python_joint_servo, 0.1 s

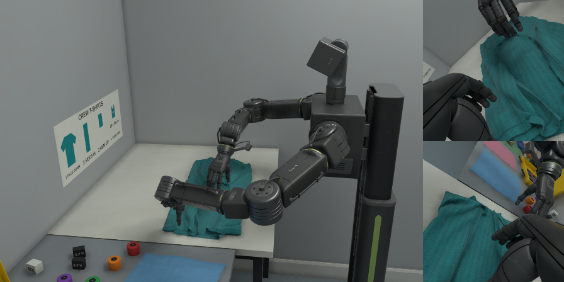R joints 81 21 -89 107 72 -56 15, 434 85 103, 0 -4 -100, 30 95 -3, 77, tips 12 -6 105, 18 82 106, 3 85 105, -11 86 103, -23 84 88. L joints 60 58 -63 78 119 -68 -72, 539 273 74, 3 -17 -98, -19 97 -18, 62, tips 13 -2 104, 18 -76 105, 3 -76 105, -11 -77 103, -23 -75 92. Torso joints 652. Base. Camera 143 1424 775, 22 -91 -34, -97 -23 -3
right.servo_j([1.416, 0.372, -1.553, 1.866, 1.260, -0.982, 0.267])
right.gripper.move(0.077)
right.move_thumb(0.012, -0.006, 0.105)
right.move_index(0.018, 0.082, 0.106)
right.move_middle(0.003, 0.085, 0.105)
right.move_ring(-0.011, 0.086, 0.103)
right.move_little(-0.023, 0.084, 0.088)
left.servo_j([1.051, 1.006, -1.099, 1.361, 2.072, -1.195, -1.250])
left.gripper.move(0.062)
left.move_thumb(0.013, -0.002, 0.104)
left.move_index(0.018, -0.076, 0.105)
left.move_middle(0.003, -0.076, 0.105)
left.move_ring(-0.011, -0.077, 0.103)
left.move_little(-0.023, -0.075, 0.092)
torso.move(0.652)
base.move(0.000, 0.000, 0.000)

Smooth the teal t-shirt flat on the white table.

right.servo_j([1.415, 0.183, -1.561, 1.705, 1.315, -0.981, 0.164])
right.move_thumb(0.013, -0.006, 0.105)
right.move_index(0.018, 0.085, 0.106)
right.move_middle(0.004, 0.084, 0.105)
right.move_little(-0.023, 0.085, 0.087)
left.servo_j([1.069, 0.986, -1.114, 1.355, 2.041, -1.201, -1.231])
left.move_ring(-0.011, -0.076, 0.102)
left.move_little(-0.023, -0.078, 0.091)
